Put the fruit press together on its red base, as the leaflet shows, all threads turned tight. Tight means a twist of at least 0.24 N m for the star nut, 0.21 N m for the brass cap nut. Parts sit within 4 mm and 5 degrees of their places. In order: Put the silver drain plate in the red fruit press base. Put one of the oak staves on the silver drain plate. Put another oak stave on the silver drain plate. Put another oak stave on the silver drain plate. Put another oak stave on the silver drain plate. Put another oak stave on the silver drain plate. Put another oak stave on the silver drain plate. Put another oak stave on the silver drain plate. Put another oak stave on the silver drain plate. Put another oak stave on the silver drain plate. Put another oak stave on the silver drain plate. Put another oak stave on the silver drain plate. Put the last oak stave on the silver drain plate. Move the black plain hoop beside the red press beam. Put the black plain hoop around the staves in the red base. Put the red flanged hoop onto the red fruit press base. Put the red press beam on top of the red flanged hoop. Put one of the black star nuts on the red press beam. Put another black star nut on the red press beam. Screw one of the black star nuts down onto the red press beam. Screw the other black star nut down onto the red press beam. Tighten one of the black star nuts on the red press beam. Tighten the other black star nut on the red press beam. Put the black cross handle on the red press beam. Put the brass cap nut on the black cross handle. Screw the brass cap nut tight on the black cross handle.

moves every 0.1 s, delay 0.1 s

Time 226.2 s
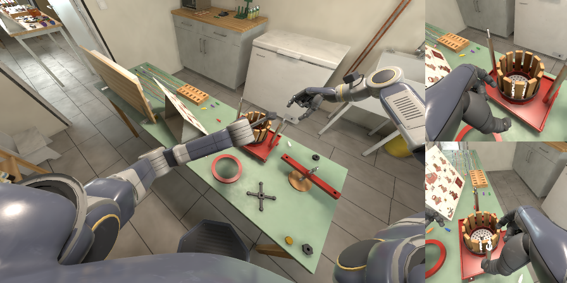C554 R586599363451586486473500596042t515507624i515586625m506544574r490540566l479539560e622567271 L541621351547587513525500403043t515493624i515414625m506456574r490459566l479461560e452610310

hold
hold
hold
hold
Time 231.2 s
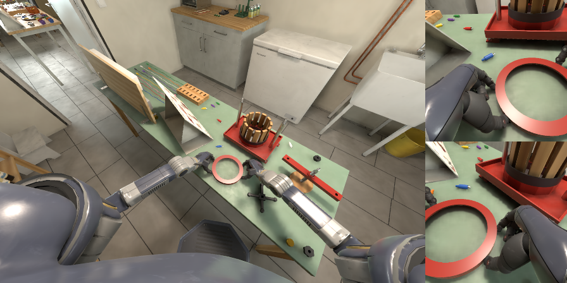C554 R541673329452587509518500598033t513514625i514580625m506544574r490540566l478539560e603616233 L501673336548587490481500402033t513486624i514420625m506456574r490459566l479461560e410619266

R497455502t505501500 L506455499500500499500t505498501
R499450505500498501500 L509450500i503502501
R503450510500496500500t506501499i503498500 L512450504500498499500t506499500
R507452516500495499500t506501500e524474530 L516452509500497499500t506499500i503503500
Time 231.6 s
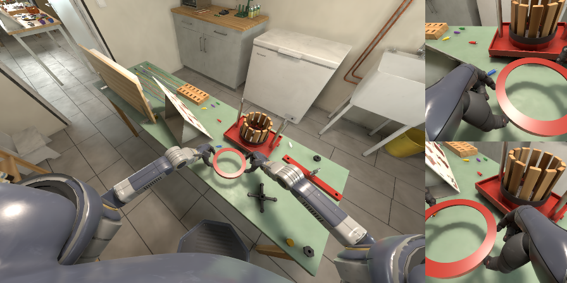C554 R542654331452587508517500599033t513514625i514580626m506544574r490540566l478539560e608612235 L502654338548587491483500402033t513486625i514419626m506456574r490459566l479461560e409618268

R510454522500494498500t506501500e525467536 L520454513500496499500e518500532
R512456526500493497500i502497500e522462539 L523457516500495499500t503495499i501505499e519495540
R513457528500492496500t506502500 L524459517500494499500t502490499i501508499m500500498r500500498l500500498e519490544
R514458529500492496500 L524460517500494498500t502488499i501511499m500500497r500500497l500500497e520485546
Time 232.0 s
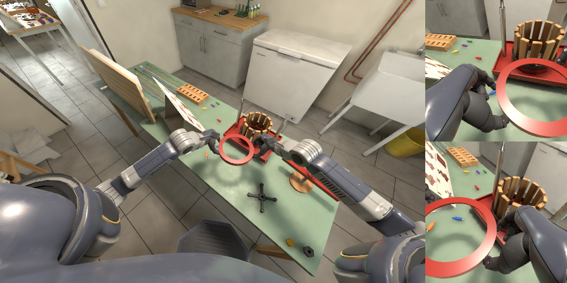C554 R550636341456590504509500600033t514513624i515580625m506544574r490540566l478539560e617598248 L509636345549587495491500400033t513486624i515420625m506456574r490459566l479461560e416618280

R514458530500492496500 L525459518501494498500t503490499i502509499m500500497e522481546
R515460531500492495500 L526460519501494499500t504494500i502507500m500500497r499500497l501500497e525477545
R516462532501491495500t505503500 L527463520500493499500t504497500i502505500m500500497r499500497e528474543
R518465534501491496500 L529466522500493499500t504498500i502504500m500500497l500499498e531473539
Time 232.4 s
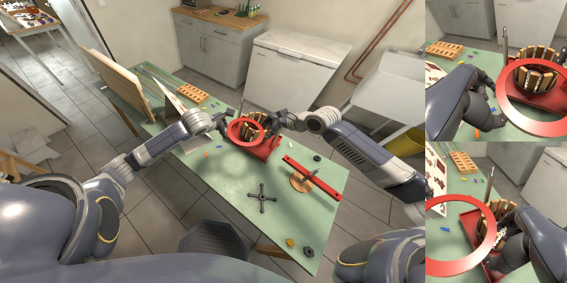C554 R559619355464593499498500600033t515513624i515579625m506544574r490540566l478539560e622581262 L518619355549587500501500400030t511484624i514421625m506456570r490460562l479461556e425610300

R519468536501491496500 L531468523501492499500t504499500i502503500r500499499e534473534
R519470538501490495500 L532470525501492498500m500500501r500499501l500499501e536473529
R520474540501489495500 L533475526501491498500t504499500i501502500r500500502e537473525
R520480540501490495500t505504500i501497500 L533481526501491499500m500500503l500500502
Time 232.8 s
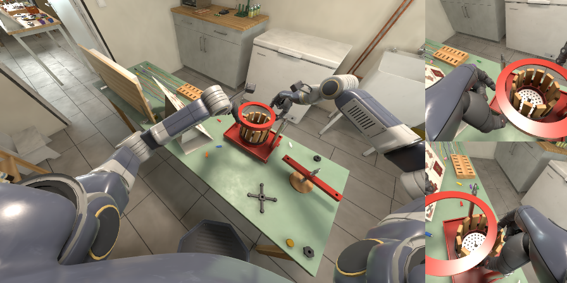C554 R570607371472596496485500599033t515513624i515580625m506544574r490540566l478539560e619571274 L530607366549587506514499401032t511485624i514421625m506456569r490459561l479460555e438598314

R517499536502491497500 L530499524501492499500i501501500r500500502
R512520529502492498500 L525519520501494499500t504499501m500500502l500501502
R504537516501495499500 L516536510501496499500r500500502
R497544505 L507543502m500500501e503517490
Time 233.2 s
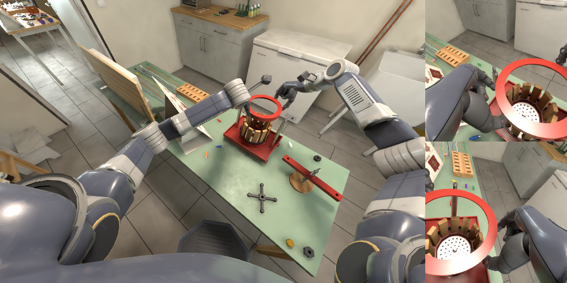C554 R580611386477597494474500597033t515514624i515580625m506544574r490540566l478539560e610569286 L540611376547587511525499403032t510485624i513421625m506456571r490459563l478461557e451592319

R493539499 L503539498m500500501e498516490
R493529498 L502529498e499512492
R493516498i502497500 L503515498e501506496
Rt505504500 L503504499
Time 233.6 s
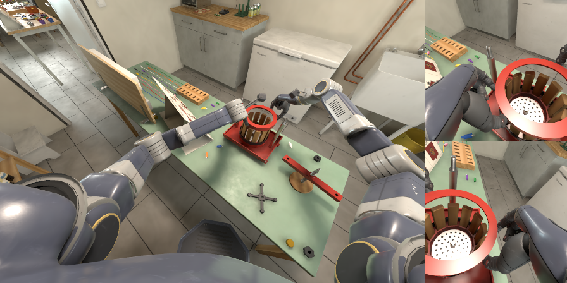C554 R580626386477597494473500596033t515514624i515580625m506544574r490540566l478539560e607578287 L541627377548587512526499403032t510485624i513420625m506456572r490459564l478461558e451599315

hold
R493498498 Lm500500501
R493499498
R493501498499499501500i502496500 L503499498
R493504498499499502500 L503501499500501500500
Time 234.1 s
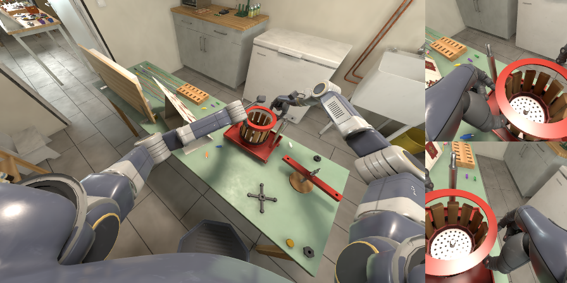C554 R580627386477597494473499596033t515514624i515580625m506544574r490540566l478539560e606579287 L541627377548587512526500403032t510485624i513420625m506456573r490459564l478461558e451600315

R493506499 L503504499
R493507499 L503506498
R492509498 L503508498
R493510498 L502509498
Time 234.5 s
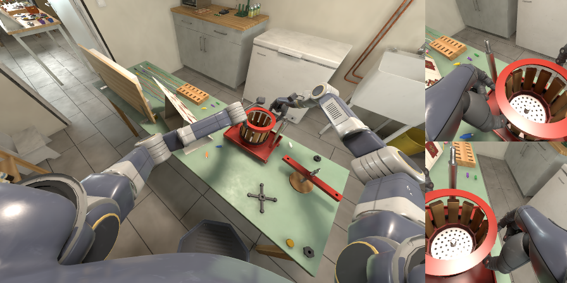C554 R580630387476597493473500596033t515514624i515580625m506544574r490540566l478539560e605580287 L541630377547588512526499403032t510485624i513420625m506456573r490459564l478461558e451600314

R493508498 L503508498
R493505498 L503505499
R493502498i502495500 L503501499
hold
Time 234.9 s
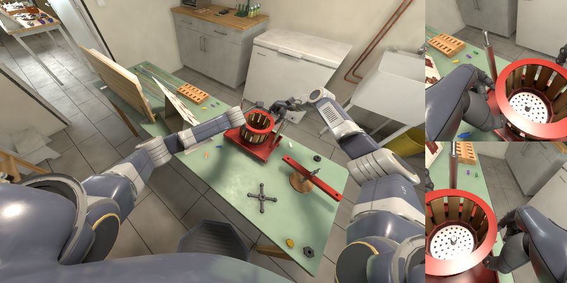C554 R580635386476597493473500596033t515514624i515580625m506544574r490540566l478539560e604582287 L540634377547588512526499403032t510485624i513420625m506456573r490459564l478461558e451602313

R493499498 L503498498
hold
Rt504499500i501500500 Lt505500500r500500501l501500501
R496499499t505496500i502504500 L500498498t505501500i502499500
R500499500t505495500i502505500 L496497497t505505500i502496500m500500501
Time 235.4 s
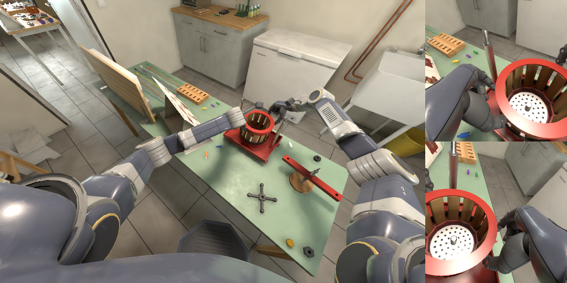C554 R580635387476597494473500596034t515513624i515580625m506544574r490540566l478539560e604583288 L540635377547588512526499403032t510486624i513420625m506456573r490459565l479461559e451602313

R503499501t504494500i501505500 L493497497t504507500i501494500r500500501l500500501
R505496501t502495500i500504500 L492496497i500495500
R503484500t498497500i499502500e501488504 L494486497i500497500e496494505
R501471499t496500500i498501500 L498473498
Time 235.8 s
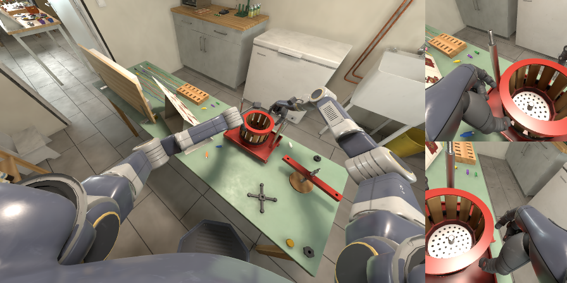C554 R582634387475597493473500596043t519507624i517586625m506544574r490540566l478539560e603582289 L538633376547587512525499403042t515492624i515414625m506456574r490459566l479461560e449603312

R500468498 L499459499
R499473498 L499450499
R499484499t499500500 L499446499e505475515
L499449499e506473515
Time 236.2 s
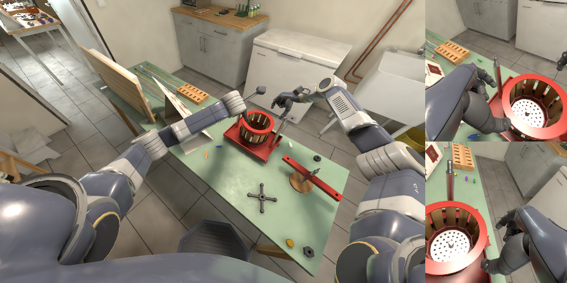C554 R582622387476597493473500596043t516507624i515587625m506544574r490540566l478539560e606576288 L538615376548587512525500403043t515493624i515414625m506456574r490459566l479461560e449597316

R498499499 L499460499e506478511
L499473499
R499499498 L499485499
hold
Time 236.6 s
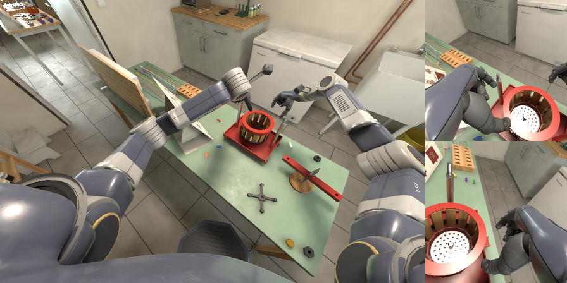C554 R582622387476597493473500596043t515507624i515587625m506544574r490540566l478539560e606575289 L538600376548587512525500403043t515493624i515414625m506456574r490459566l479461560e451588321

hold
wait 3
R498499498 L498500499
R497499498
L498499499
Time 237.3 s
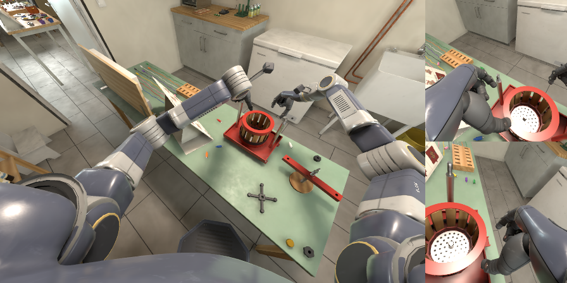C554 R582622387475597493473500596043t515507624i515587625m506544574r490540566l478539560e606576288 L538599376548587512525499403043t515493624i515414625m506456574r490459566l479461560e451588321

hold
hold
B500500499
B500500492
B500500480
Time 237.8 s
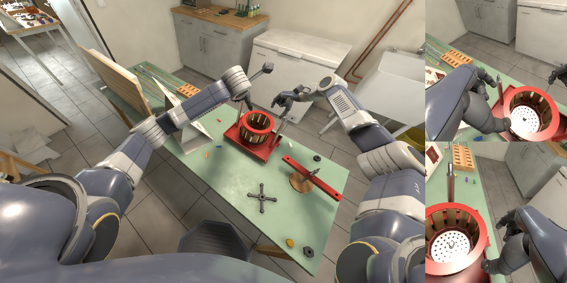C554 R582622387476597493473500596043t515507624i515587625m506544574r490540566l478539560e606576289 L538599376548587512525499403043t515493624i515414625m506456574r490459566l479461560e451588321

B500500466
B500500454
B500500443
B500500435
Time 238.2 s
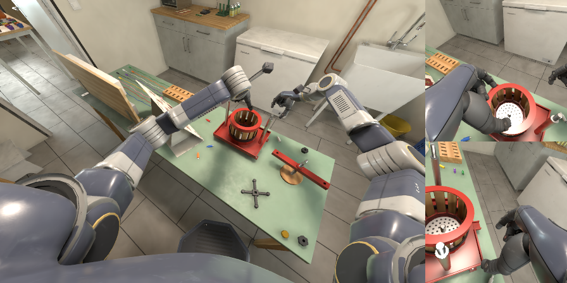C554 R582622387476597493473500596043t515507624i515587625m506544574r490540566l478539560e605576291 L538599376548587512525499403043t515493624i515414625m506456574r490459566l479461560e449588320

B499500429
B499500427
B500500428
B500500431
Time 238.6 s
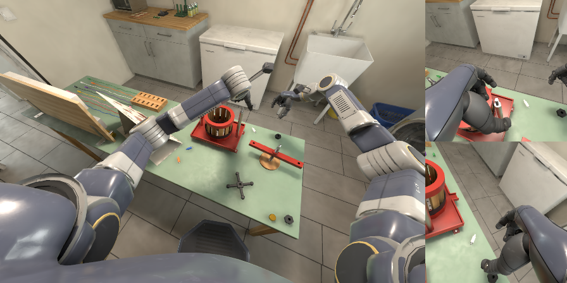C554 R582622387476597493473500596043t515507624i515587625m506544574r490540566l478539560e604576291 L538599376547587512525499403043t515493624i515414625m506456574r490459566l479461560e449588320

B500500437
B500500447
B500500458
B500500471
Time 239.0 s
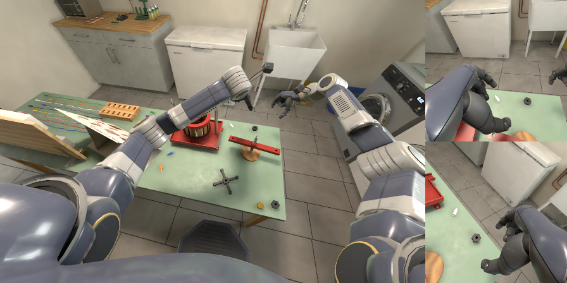C554 R581622387475597493473500596043t515507624i515587625m506544574r490540566l478539560e605576290 L538599376547587512525500403043t515493624i515414625m506456574r490459566l479461560e449588321

B500500485
hold
hold
hold
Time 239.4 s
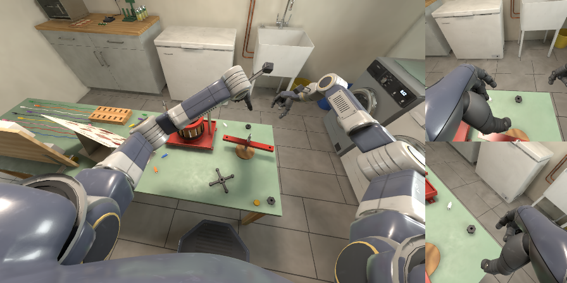C554 R581622387475597493473500596043t515507624i515587625m506544574r490540566l478539560e606576288 L537599376547587512525500403043t515493624i515414625m506456574r490459566l479461560e451588321

hold
hold
hold
Lt500503501i501496501m500500506
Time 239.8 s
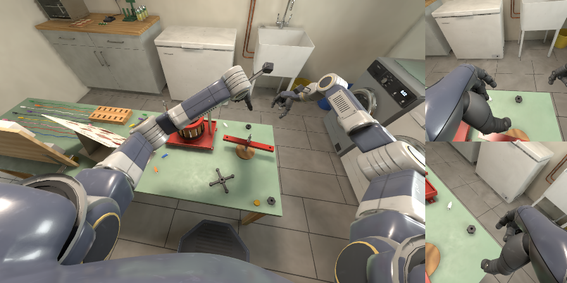C554 R582622387476597493473500596043t515507624i515587625m506544574r490540566l478539560e606576288 L538599376548587512525499403043t515493624i515414625m506456574r490459566l479461560e451588321

R498499499 Lt500509501i504490501m499498523
Lt500515500i506488500m499475543
Lt500515498i506489499m500443542
Lt500510498i505490498m501442525
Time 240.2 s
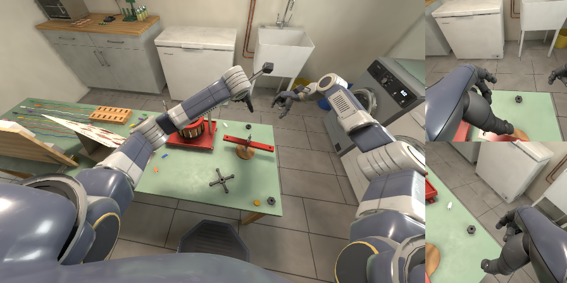C554 R581622387476597493473500596043t515507624i515587625m506544574r490540566l478539560e606576288 L538599376548587512525499403067t515505625i520402626m505444611r490459566l479461560e451588321

Lm501467506
Lm501487499
hold
hold
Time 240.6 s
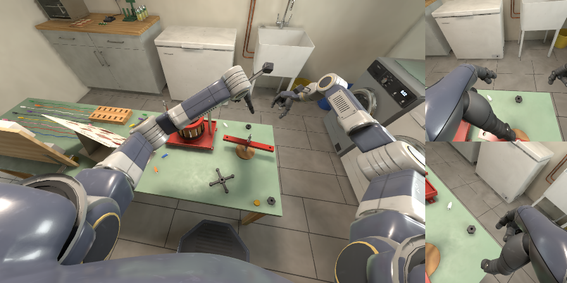C554 R581622387476597493473500596043t515507624i515587625m506544574r490540566l478539560e606576288 L538599376548587512525499403096t515512623i524394624m506396625r490459566l479461560e451588321

Rt500498500i501503500m500500505
Rt500492501i504510501m499503523 Lm500499500
Rt500485500i506515500m499525543
Rt500484499i506513499m500557543
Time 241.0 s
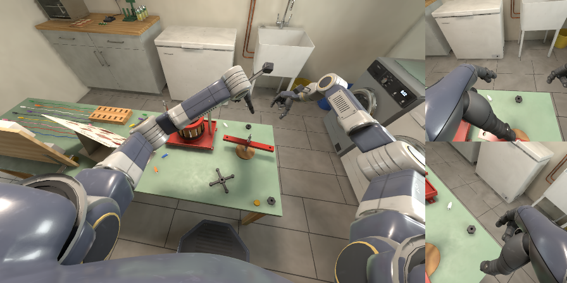C554 R581622387476597493473500596053t515501625i517594626m505544591r490540566l478539560e606576288 L538599376548587512525499403096t515512623i524394624m506394625r490459566l479461560e451588321

Rt500489498i505508498m501557525
Rm501533505
Rm501513499
hold
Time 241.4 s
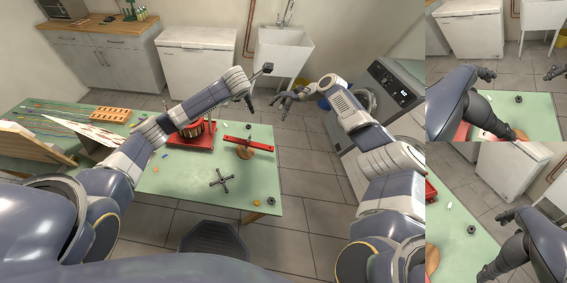C554 R581622387476597493473500596096t515488623i523603625m506602625r490540566l478539560e606576288 L538599376548587512525499403096t515512623i524394624m507394625r490459566l479461560e451588321

R498500496500501500500 L498502499500501500500
R494506488500506500500 L496514496500505502500
R490513478500511501500 L494528493500510504500
R485519468500516502500 L493540491500515505500
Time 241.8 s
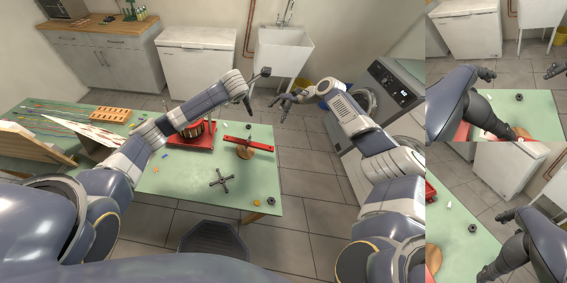C554 R580624384475597494479500598096t515488623i523603625m506606625r490540566l478539560e608577286 L537604375546588509520500402096t515512623i524394624m507394625r490459566l479461560e450589320

R481523462500519502500 L491548490500518506500e479520488
R478525459500520502500 L491552489500520507500e479518487
R478526459500520502500t500510501i501497500m500495500 L490552489501520507500t500496501i500508501m500506500e483517486
R479527460500520503500t500517502i501490500m500488500 L491552490501519506500t500489501i500515501m500513500e486516486
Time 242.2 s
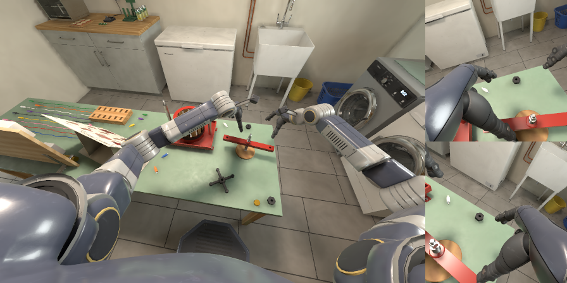C554 R572635368472596503507499600096t515488623i523602625m506606625r490540566l478539560e617584270 L533625371538592497492500400096t515512623i524395624m507394625r490459566l479461560e442598316

R481526465500518503500t500515501m500488500 L492549490501516505500t500489501i500514500m500513500e489514488
R487524478500512501500t500512500i500494498m500488500 L494540493501511504500t500487500i500512500m500512500
R494520490500506500500t500511500i500492499m500488500 L497528497t500488500i500512500m500512500
R498512496t500512500i500488500m500488500 L498514499500501500500t500488500i500512500m500512500
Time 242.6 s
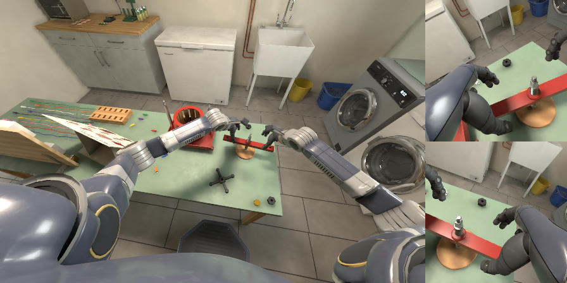C554 R566646356470595510529499596069t515507624i524591625m506590625r490540566l478539560e616595259 L531645367530595491472500404070t515497624i524413625m506410625r490459566l479461560e437604310

Rt500505500i500487500m500488500 Lt500488500i500505500m500511500
Rt500503500i500495500m500495500 L500499499t500496500i500504500m500505500
Rt500502500i500496500m500496500 Lt500497500m500504500
Rt500498500i500499500m500499500 Lt500502500i500501500m500500501
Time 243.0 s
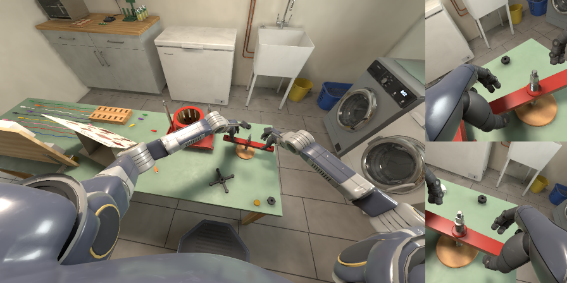C554 R566648356470595510530500596049t515515625i524579625m506578625r490540566l478539560e615598258 L530648367530595491471500404049t515486624i524422625m506422625r490459566l479461560e437606309

Rt500504499i500496499m500496499r500500499l501500499 Lt500495500i500502500m500503500r500500499l500500499
R500499500t500502500i500499500m500499500r500500499l501500500 Lt500497500i500501500m500501500r500501500l501500500
R501499500t500508499i500497500m500497499l500500499 L499498500t500493499i500504500m500504499l500500499
Rt500500501i500501500m500501500r500500501l500500501 Lt500499500i500499500m500499500r500500501l500500501
Rt500499500i500501500 Li500499500m500499500
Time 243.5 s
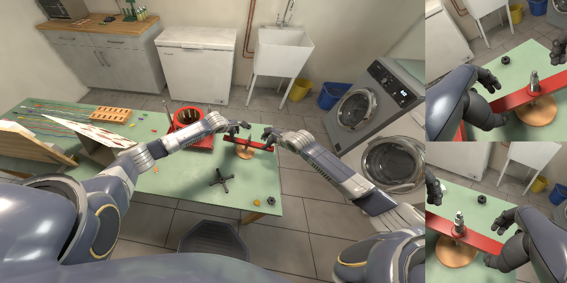C554 R566648356471595509529500596042t515518624i524576625m506575625r490540565l479539559e615597258 L530647367530595491472500404042t515482624i524425625m506425625r490460566l479461559e437605309

R499500499
Lt500501500
R499504499 L500505499500501501500
R499511499 L501513499500502501500
R499516499e496505501 L501517499
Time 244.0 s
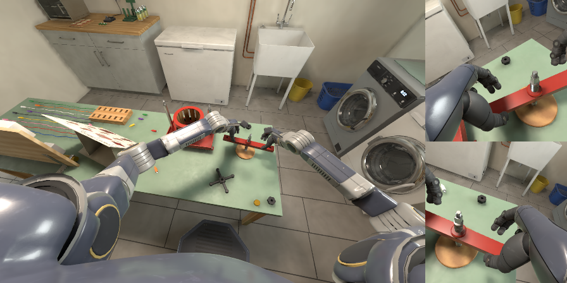C554 R566648356471595509530500596044t515518624i524576625m506576625r490540566l479539560e615598258 L531648367530595491471500404044t515482624i524424625m506424625r490460566l478461560e438605309

R500516500e497504501 L500516499
R500511500 L499512498
hold
hold
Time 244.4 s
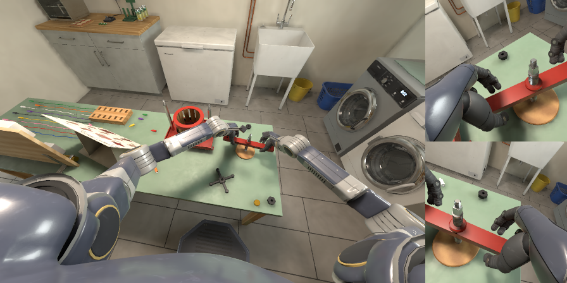C554 R566655356470595509530500596044t515517624i524576625m506576625r490540566l479539560e614600258 L531655367529595490470500405044t515483624i524424625m506424625r490460566l478461560e438607308

Rt500501500 Lt500499500i500501500m500501500
R499499499t500505500i500496500m500496500 Lt500495500i500505500m500505500
hold
Rt500504500i500496500m500496500 Lt500495500i500505500m500505500
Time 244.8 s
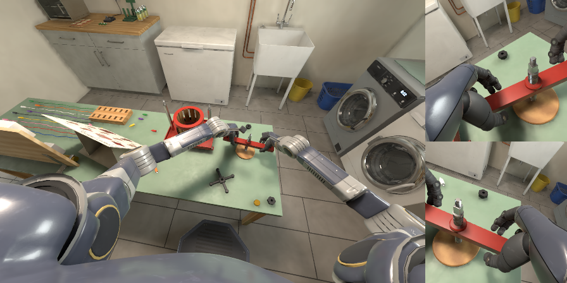C554 R566655356470595510530500596039t515520624i524574625m506574625r490540566l479539560e613600258 L531655367529595491470500405038t515480624i524427625m506427625r490460566l478461560e438608307

Rt500504500i500496500m500496500 Lt500496500i500505500m500505500
Ri500496500m500496500 Lt500496500i500505500m500505500
Rt500504500i500496500m500496500 Lt500496500i500505500m500505500
Rt500504500i500496500m500496500 Lt500496500i500501500m500505500
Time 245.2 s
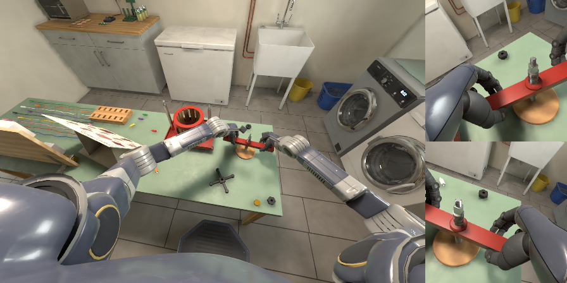C554 R566655356470595509530500596030t515524624i524569625m506569625r490540566l479539560e613600258 L531655367529595491470500405028t515476624i524432626m506432625r490460566l478461560e438608307

Rt500499500i500496500m500496500 Lt500495499i500503499m500502499r500500499l500500499
Rt500501500i499500500m500501500 Lt501487496i499506498m500505497r500500497l501500497
Rt501510498i499497499m500497499r500500498l500500498 Lt502479494i499510497m499509496
Rt501519495i499493498m500493497r500500497l501500497 Lt502479494r500500497l501499497
Rt502522493i499490497m499490496r500500497 Li499511497m499510496r500500497l501500497
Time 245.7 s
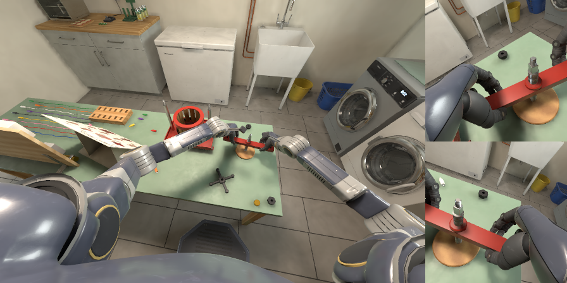C554 R566655356470595509530500596027t515525624i523567625m506568625r490540566l479539560e613600258 L531655367529595491470500405025t515474624i524434625m506433625r490460564l479461558e438608307

Rr500500497l501501497 Lr500500497l500500498
Rm499490497r500500497 Li498511497r500500497l500500498
Ri499490498m500490497r500500497l500500498 Lr500500497l500500498
Rr500500497l500500498
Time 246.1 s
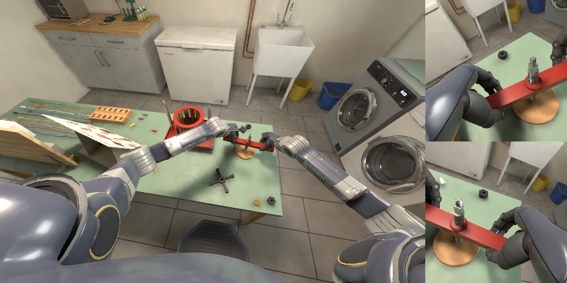C554 R566655356470595509529500596025t515527624i523567625m506567625r490540562l479540556e613600258 L531655367529595491470500405025t515473624i524434625m506434625r490460561l479461555e439608307

Rl500500498 Lr500499497l500499498
Ri499490497r500501497l500501498
R497490498 L496490498
R492475496 L491475496m500510497r499499499l500499499
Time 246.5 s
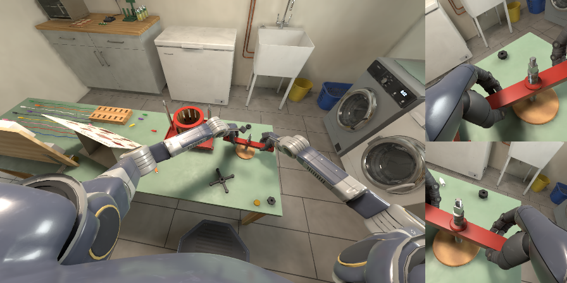C554 R566655356471595510530500596025t515527624i524567625m506567625r490540559l479540553e613600258 L531655367529595491470500405025t515473624i523434625m506434625r490459557l479460552e438608307

R481465493r500501498l500501498 L481464493e481493500
R469463487500499500500 L468463487501499500500e472495495
R462466484500498500500 L460466483r500498499l500499499e468499488
R460469485500498500500r499502499 L459469483500498500500e469500485
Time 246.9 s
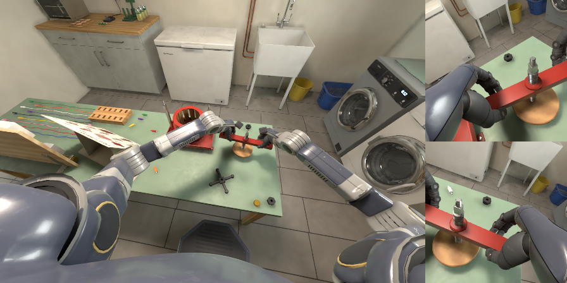C554 R558644353470595509529500596025t515527624i524567625m506567625r490542556l478541551e614598259 L523643363529595491471500404025t515474624i523434625m506434625r490458556l478459551e430606305

R461471485 L460471484e471499485
R461471485500498500500 L460471484499499500500e471498484
R461470486 L459470485500499500500e472496484
R460469488500498500500 L459469486500498500500e473493485
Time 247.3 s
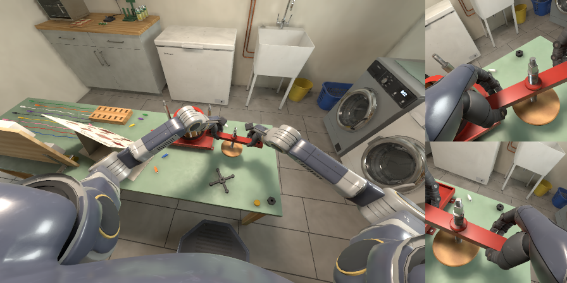C554 R541631347470595509527500596025t515527624i524567625m506567625r490543556l478541551e611597268 L506631357529595492473500404025t515474624i523434625m506434625r490457556l478458551e417607298

R459470492500498500500 L458469491e475491487
R459470498500498500500 L458469496499499500500e477489489
R460471506500498500500 L458470503499498500500e479486492
R461472513500498500500 L460471511500498500500e481484495
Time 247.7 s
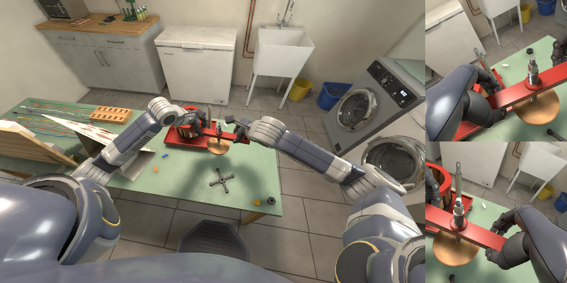C554 R524619344470595508524499597025t515527624i524567625m506567625r490543556l478541551e603592284 L488619353530595493475500403025t515474624i523434625m506434625r490457556l478458551e407604291

R463474520500498500500 L462473519500498500500e485483500
R466476526500497501500 L465475525500498500500e489482505
R470478533 L469478530500498500500e493481510
R474481537501498500500 L473480535500498500500e497481514
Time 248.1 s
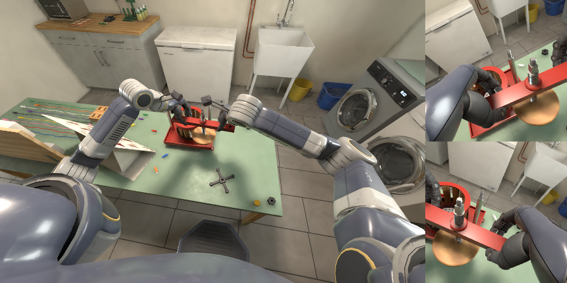C554 R507609353470595506521500598025t515527624i524567625m506567625r490543556l478541551e589583299 L472608361530595493478500402025t515474624i523434625m506434625r490457556l478458551e400597290

R478483540501498500500 L477483538501498500500e501481517
R481485543501498501500 L479485540501498500500e504481519
R482486544501498501500 L481486541e507481521
R482486544501498500500 L481485541501498500500e509479522
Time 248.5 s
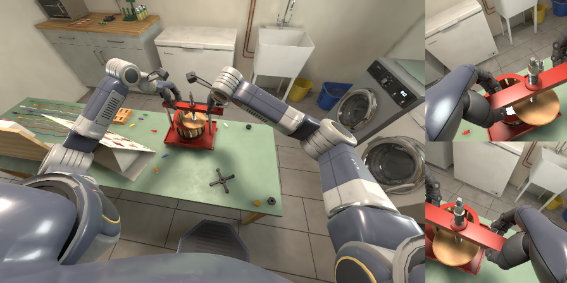C554 R496602371470595505518500598025t515527624i524567625m506567625r490543556l478541551e575575307 L460602378530595494481500402025t514474624i523434625m506434625r490457556l478458551e400589297

R484487539 L483486536501498500500e510481520
R487489530501499500500 L487489528501498500500e510484517
R493492518 L493492516
R499494506502499501500 L499494504
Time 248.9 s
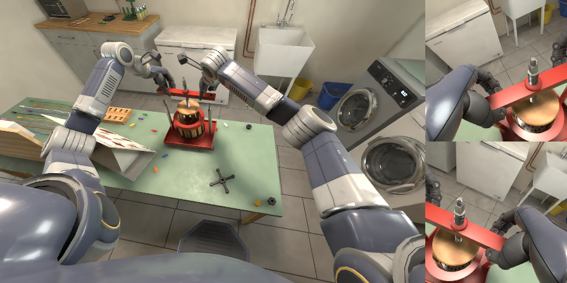C554 R488598388470595504516501599025t515527624i524567625m506567625r490543556l478541551e560568310 L453597394531595495483500401025t514474624i523434625m506434625r490457556l478458551e404580305

L502496498
Rt501520494
hold
R501502495 L501502494500499500500
